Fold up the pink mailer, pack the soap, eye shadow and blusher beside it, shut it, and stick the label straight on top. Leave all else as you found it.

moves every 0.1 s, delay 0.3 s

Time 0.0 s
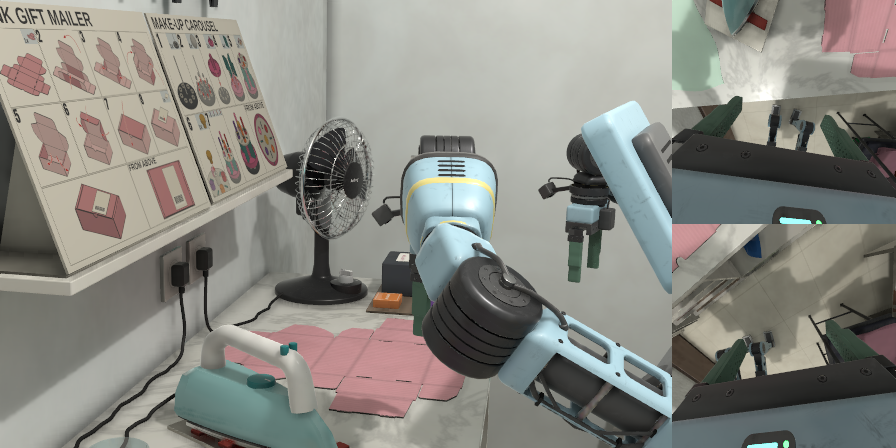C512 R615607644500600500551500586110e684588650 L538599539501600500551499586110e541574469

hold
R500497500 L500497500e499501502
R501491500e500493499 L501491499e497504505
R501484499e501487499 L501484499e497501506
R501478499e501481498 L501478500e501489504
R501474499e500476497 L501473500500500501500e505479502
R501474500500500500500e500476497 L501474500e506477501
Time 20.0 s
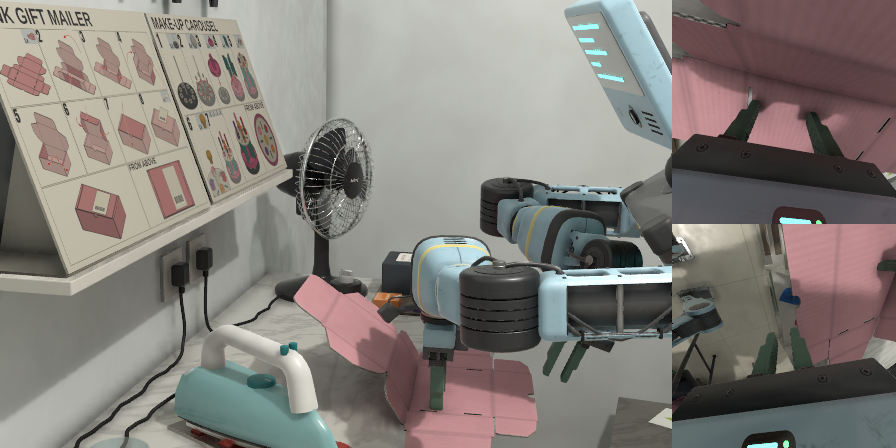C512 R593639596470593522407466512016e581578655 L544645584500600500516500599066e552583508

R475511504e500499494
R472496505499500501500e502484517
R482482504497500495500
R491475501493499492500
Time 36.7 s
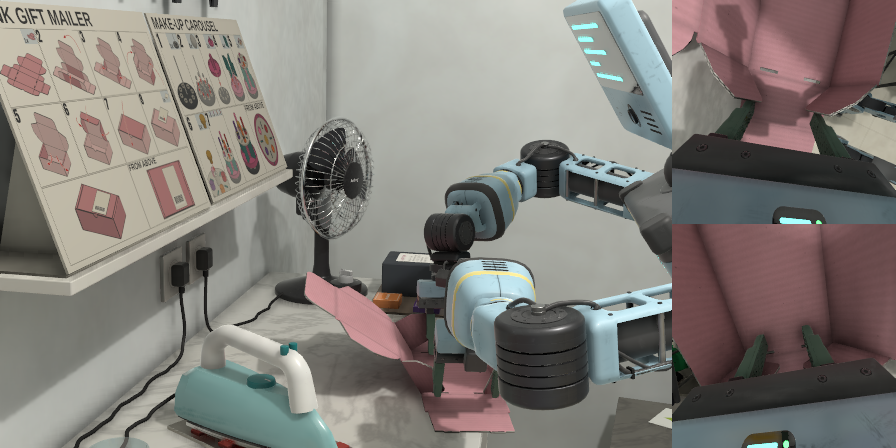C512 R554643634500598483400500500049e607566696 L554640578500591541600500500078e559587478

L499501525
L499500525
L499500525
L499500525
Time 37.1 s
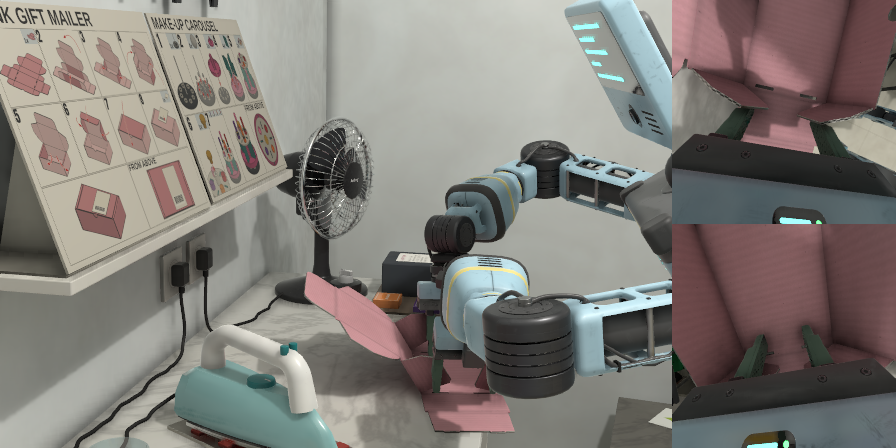C512 R554644634500599483400500500049e607567695 L555640585500591541600500500078e556587485

R500512499 L499500526
L499500524
L499500515
hold
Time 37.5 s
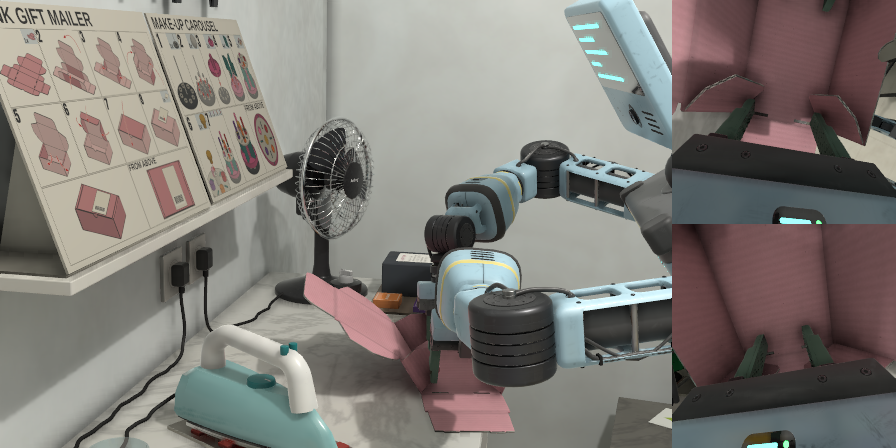C512 R554644634500599483400500500049e607567695 L555640595500592540600500500078e554588495

hold
L498501500
L498501500500500499532
L498503501
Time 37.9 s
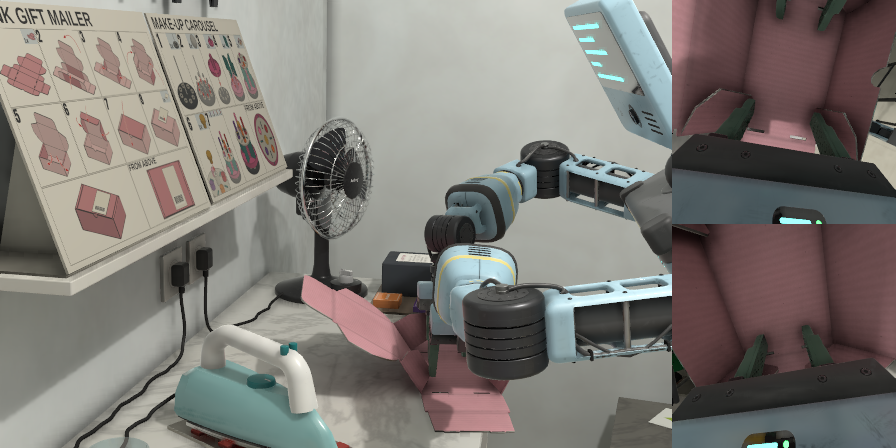C512 R554644634500599483400500500049e607567695 L555640600500591541600501500078e553588502

L498505502
R500510499 L498506503
R500507499 L498506503
R500506490 L498505495e500497494
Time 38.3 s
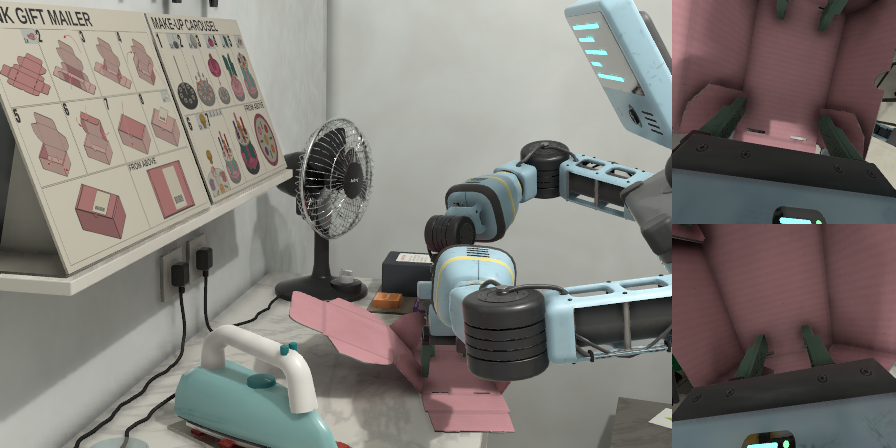C512 R554644634500599483400500500049e607567695 L554641601500591541600500500107e553589502

R499506476499502500500 L497504482500502500500e502498482
R499506464499503500500 L495504472500503499500e504500473
R499506461499504500500 L495504469500504499500
R500506462499504499500 L495504469499504499500
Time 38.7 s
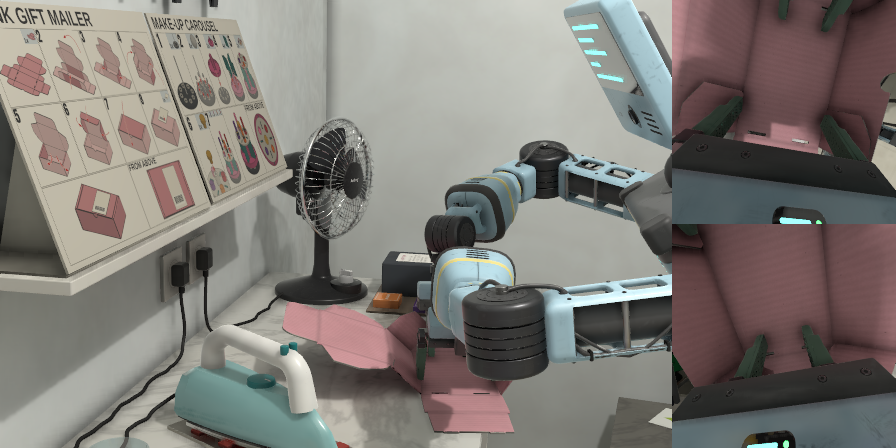C512 R554643632500599483400500501050e606566695 L553642600499591541600501500110e553588501

R500506463500504500500e480499476 L496503469499504499500
R501506471e485499481 L496503476
R501506484e492502490
Re498503498
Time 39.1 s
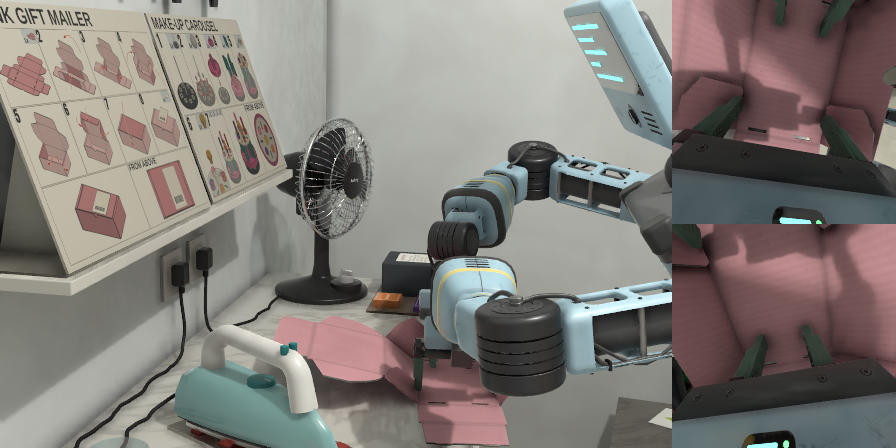C512 R553643617499599483400500506049e599566687 L552642587502591541600501494110e555588490

hold
L500502500
R500506498499500500540 L500502501500500499466
R500506500499500500540 L500501502
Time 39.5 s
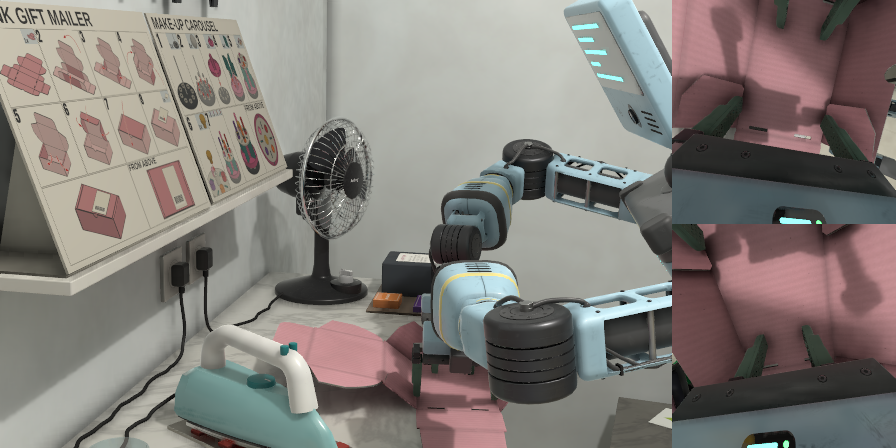C512 R553644612499599484400500507049e595565682 L551642583502591541600501493110e557588484

R501498502499500499540 L500500504
R502481505500500499537 L500498505500499500500
R499461508501500500500 L501497505
R499449512505500500500e510470502
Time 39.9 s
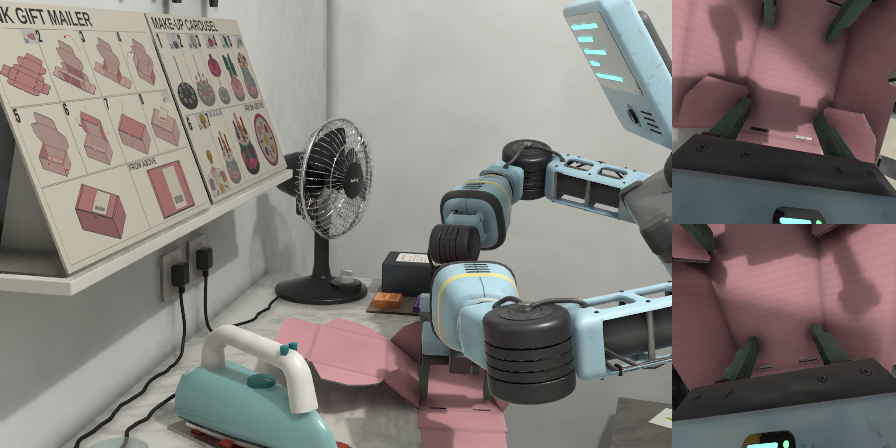C512 R553643612499599483400500507080e595565682 L551642583503591541600500493080e557588484

R499454518507500500500e511469501
R499470527507500500500
R500487527505500499500
R500496515
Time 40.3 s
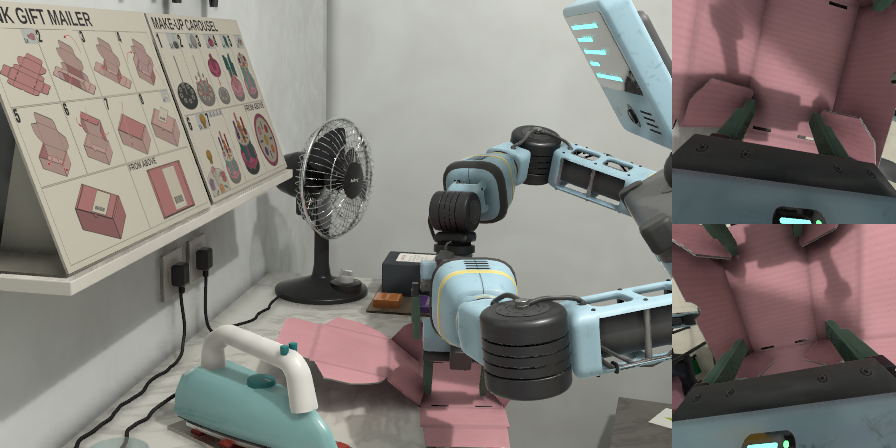C512 R553627616499599487400500507110e598558684 L551641585502591541600500494076e556588486

hold
hold
R500500500
R500502502
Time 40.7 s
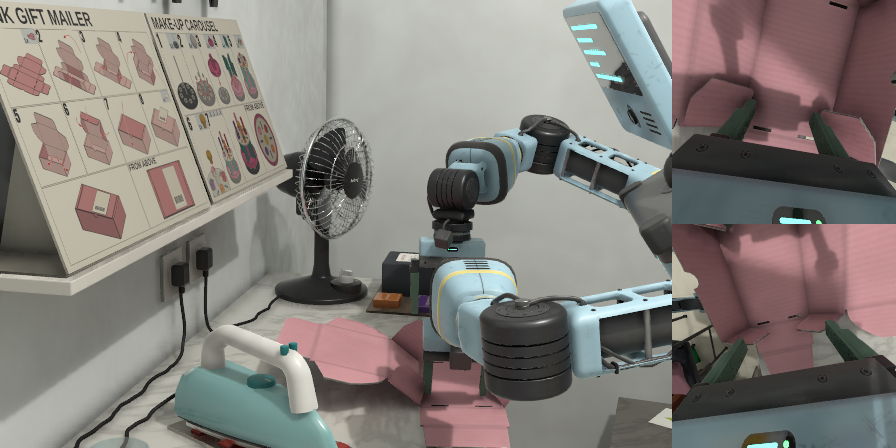C512 R553621625500600493400500507110e603553687 L551641585502591541600500493076e556588486

R500508506500501500500
R500513509
R500514507
R500511502
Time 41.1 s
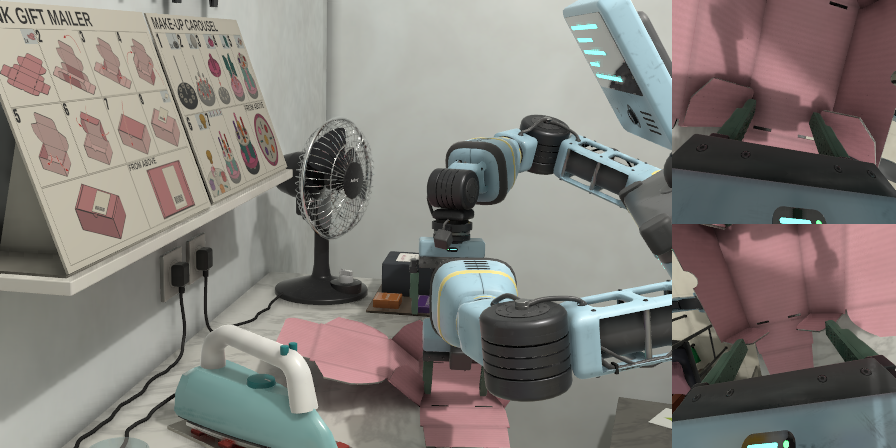C512 R553622625500600493400500507110e603553687 L551641584502591541600500493076e556588486

hold
hold
R500505500
hold
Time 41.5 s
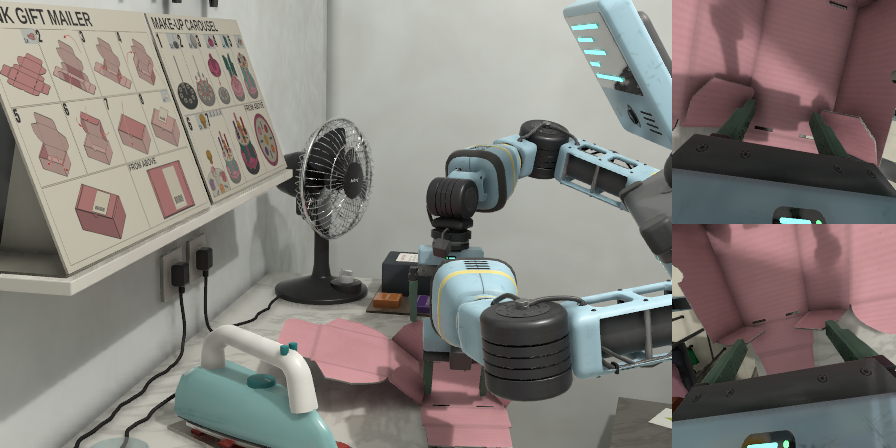C512 R552626627499600493400499508110e603556689 L551641584502591541600500493075e556588486

R501505500
R502507500 L501501500
R504508500500499498500 L502501500
R507508500 L503501500
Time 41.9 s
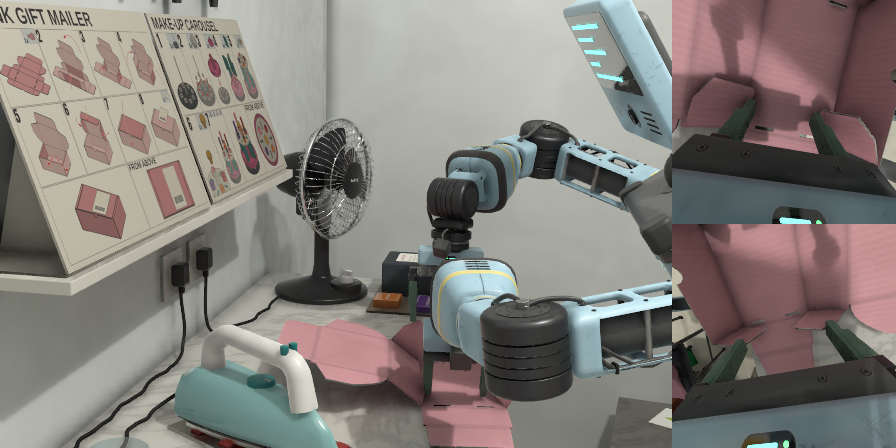C512 R552626627498600493400499508110e603556689 L551642584502591541600500493075e556588486

R509509499500499498500
R507509499
hold
hold
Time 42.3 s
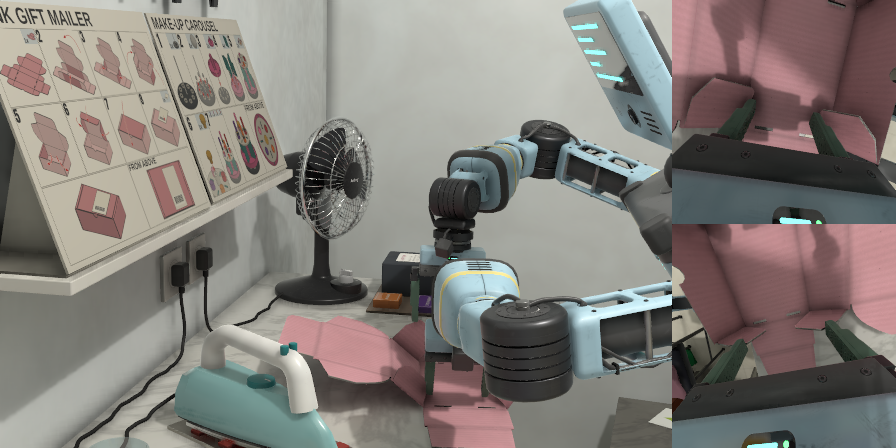C512 R553626627498600493400499507109e604556689 L552642584502591541600501494076e556588486

R504512500500499499460
R505514499500499499460
R505517497500499499460
R504519495500500499460
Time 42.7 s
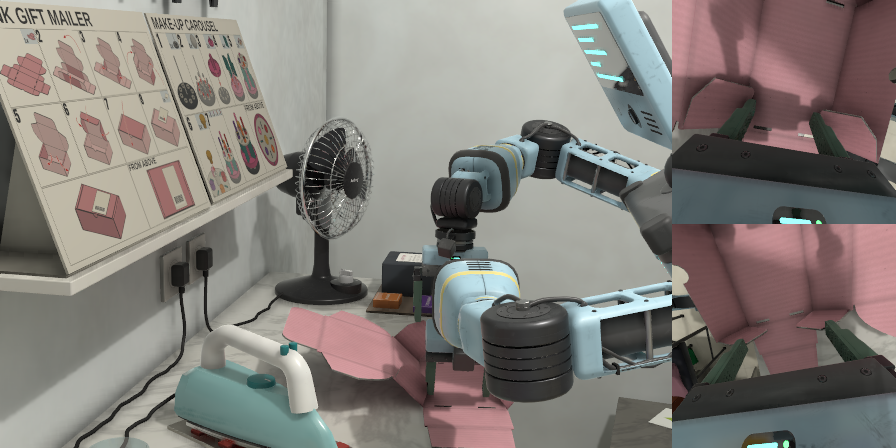C512 R554626627499600493400499506109e604556690 L552642584502591541600500493076e556588486

R503520495501500499460e494503495
R502521498501500498461
R501521499
R501519500
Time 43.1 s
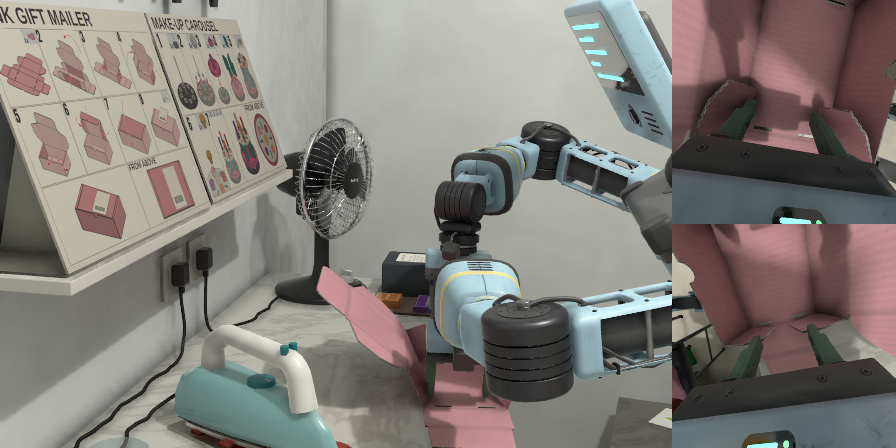C512 R556627626498600493400499506054e604556690 L552642584502591541600500493076e556588486

hold
hold
hold
L499500501500500500524
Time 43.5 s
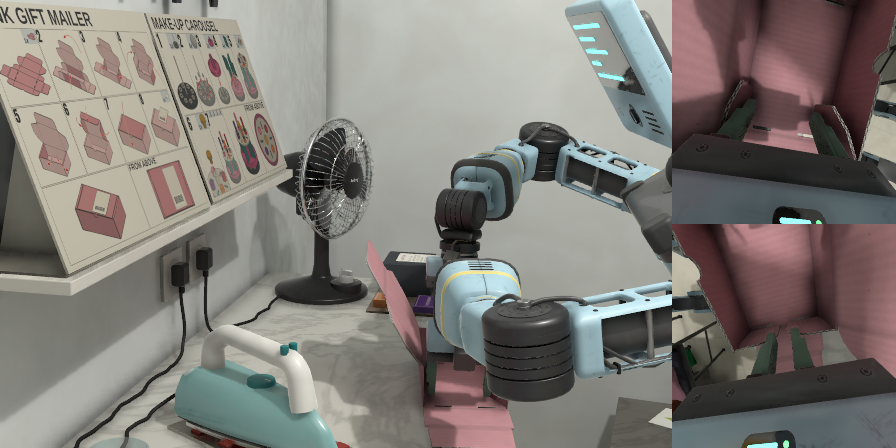C512 R556630625498600493400499506020e603557689 L553642584502591541600500493075e556588486

R500515501500501499500 L500500502
R500515501500502498500 L500500502500501500500
L499500502
R502516502501501498500
L499500502500501500500
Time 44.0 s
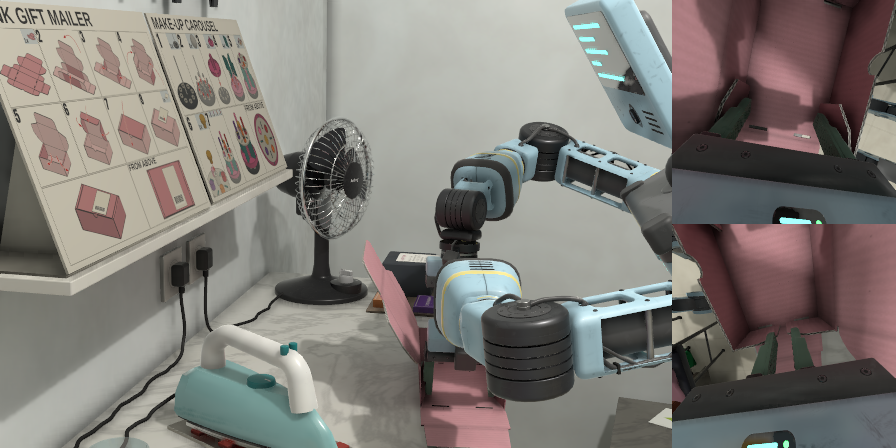C512 R555630625498600493400498507021e603557689 L553642585502591541600500493093e556588486

hold
hold
L497496482497501500490
L495491463494501500490
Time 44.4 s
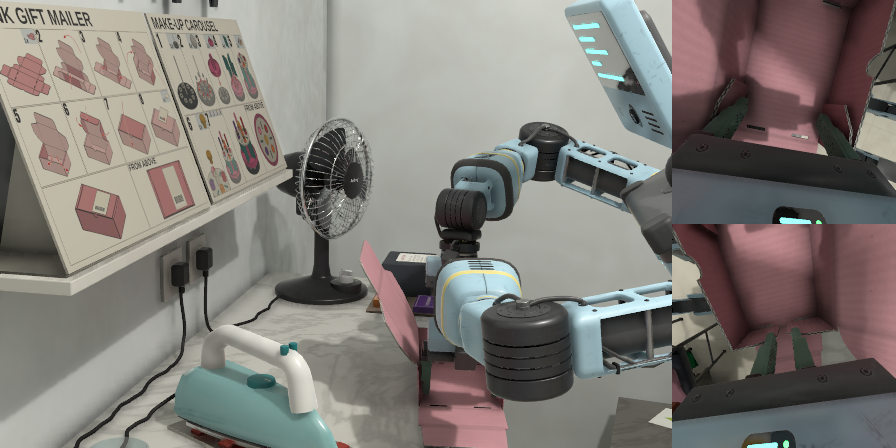C512 R555630625498600493400498508022e603557689 L553642585503591541600500493096e556588486

L494488452494498500460e512485465
L496489455496494498460e515487463
L500490461503481494460e522495457
L503491466510469491460e531503449
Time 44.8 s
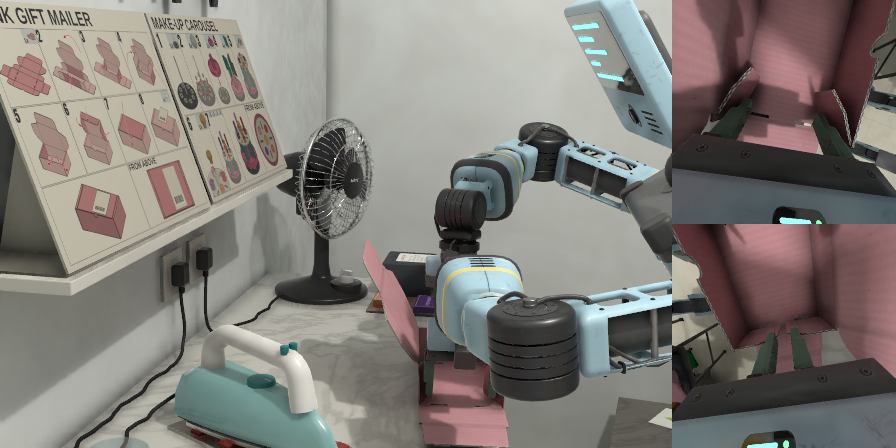C512 R556630625498600492400499508020e603557689 L552639577503593537600500492086e558586481

L505492468514463490460e538504448
R502515502 L505492469515462489461e543500449
L507497471517464487500
L510503472519466485500
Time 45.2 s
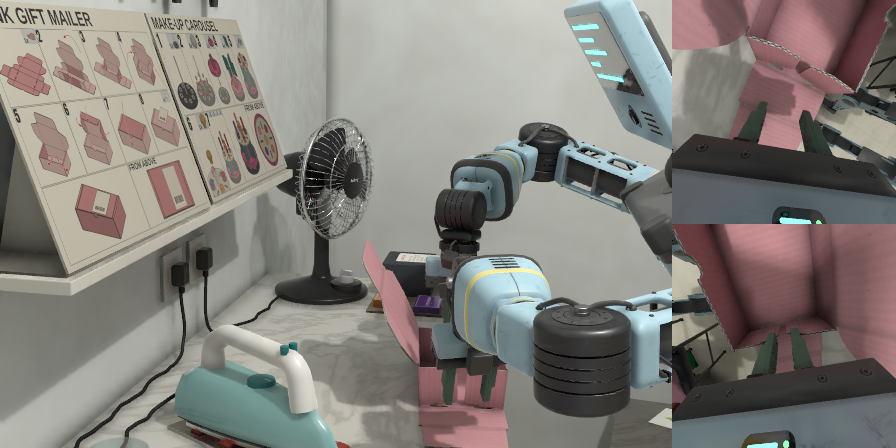C512 R555630625498600492400499508020e603557689 L552635559499591541598492519039e568584462

L512507474521468484500
L513510475522469483500
L514512475523471481500
L512514476523474481500
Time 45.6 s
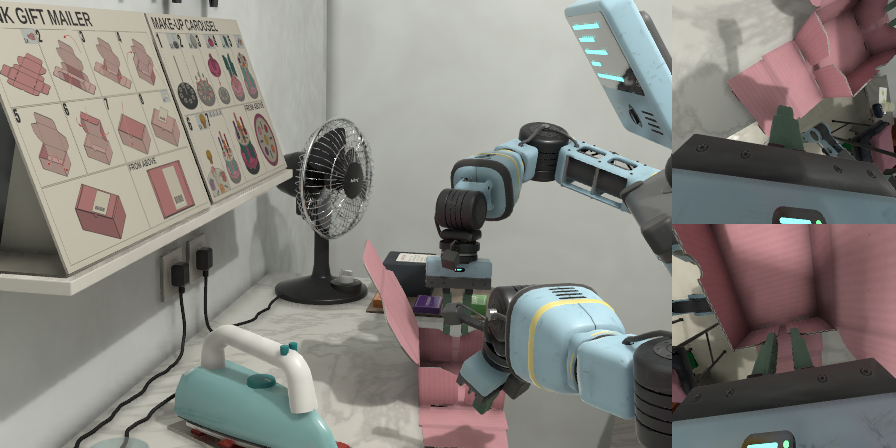C512 R556630625498600492400499508019e603557689 L556633546487580559571466561000e588585442

L504523484514483489500
L496533494504491497500
L491534512499497501500
L488528526
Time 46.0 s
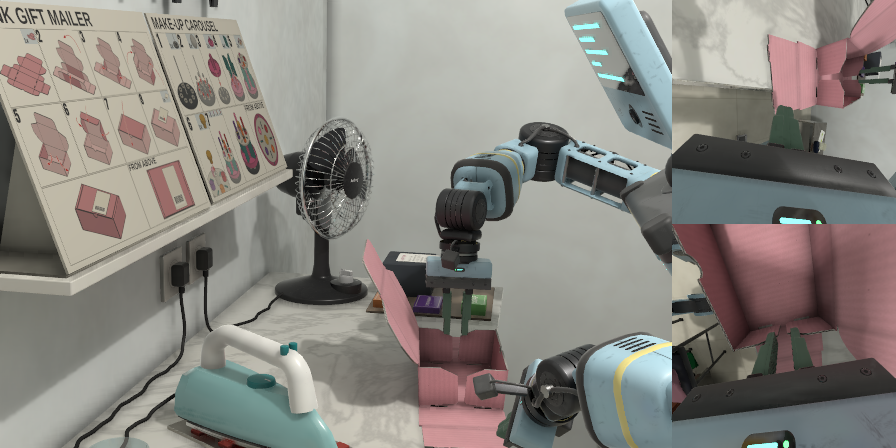C512 R556630625498600492400498508019e603557689 L562637535476561575528430566000e611582430

L490509525500500500500
L496489515500500499500
L499477507499501498500
L499474505499501498500
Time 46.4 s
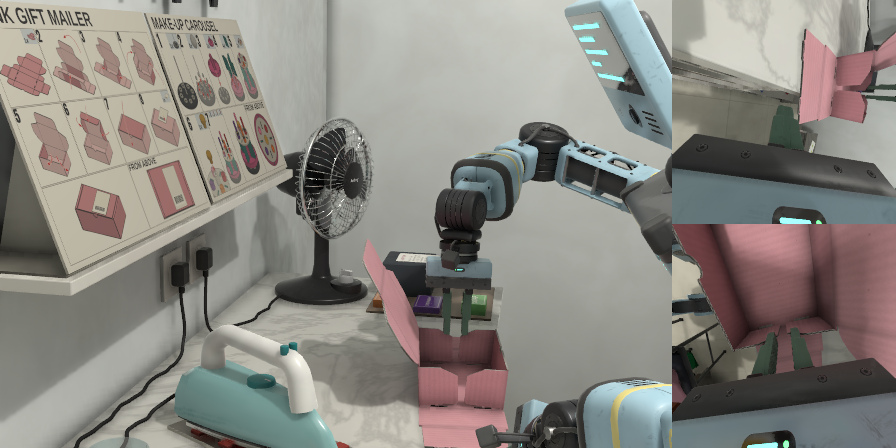C512 R556630625498600492400499508019e603557689 L560651539472560575522428566000e604588433

L499483504
hold
hold
L499500501
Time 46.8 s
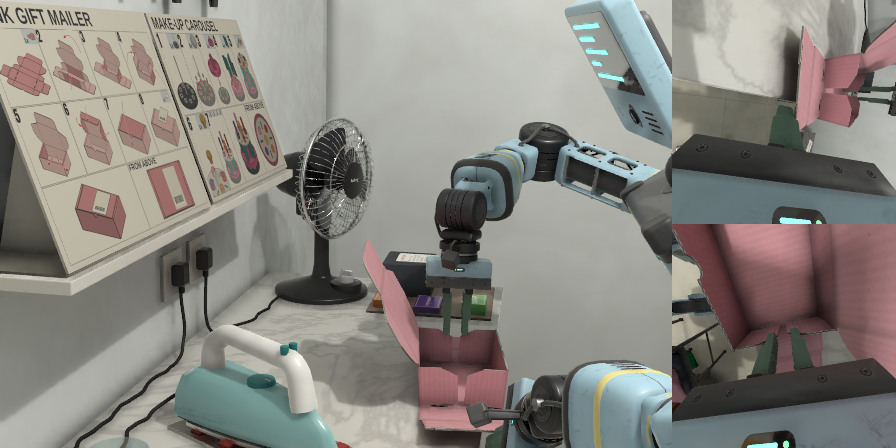C512 R556630625498600492400499508019e603557689 L559643543474561575520427566000e602588434

L498499501500500500540
L490488506499501498540
L480474513497501497540
L476466519491500497540
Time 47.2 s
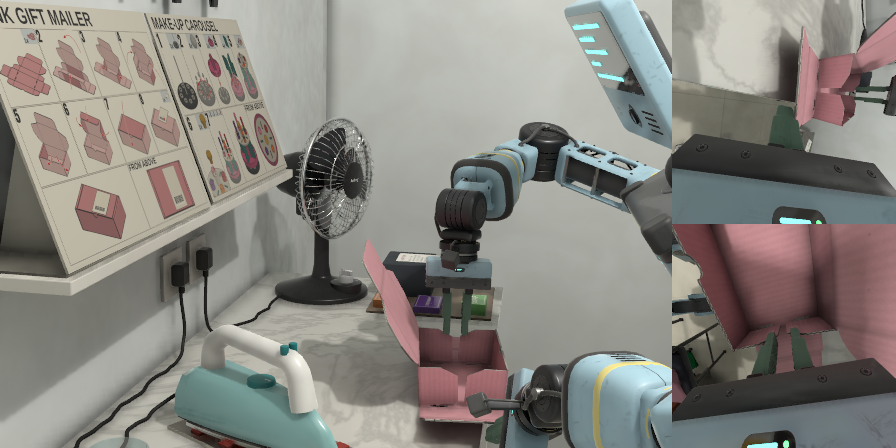C512 R556630625498600492400499508019e603557689 L559641543474561575520427566000e602587434

L476467523485499498540
L478471528480497499540
L481474532476496500527e436484555
L484479535476496500500e439478566
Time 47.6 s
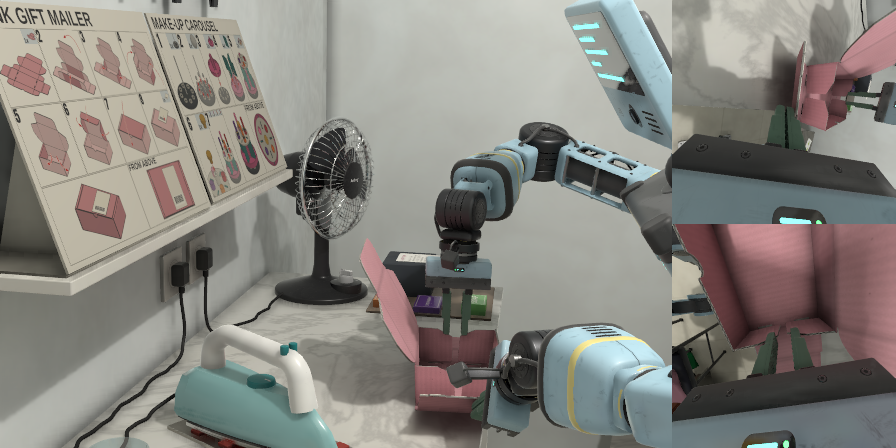C512 R555630625498600493400498508020e603557689 L553632548476566571519431570009e594587438

L488485536478496501500e449477569
L492495534483497501500e463484562
L495502531489498501500e476491550
L496511527502500501500e490505524
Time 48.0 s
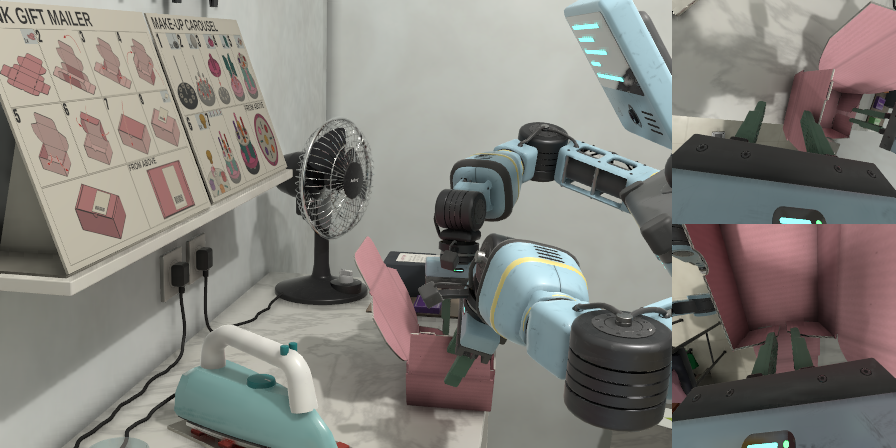C512 R555630625498600492400499508020e603557689 L545621560476585546515456589050e569581459

L496518524514502502500
L495523520520502502500
L495524518519502502500
L496517513504499505500
